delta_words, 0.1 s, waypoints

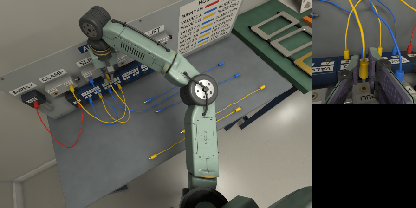R -244 523 389, -20 98 -6, -87 -21 -46, 13. Base. Camera 753, -7 89 44, 100 8 0

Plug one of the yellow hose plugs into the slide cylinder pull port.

R left 2 away 2 close 13 B500500500
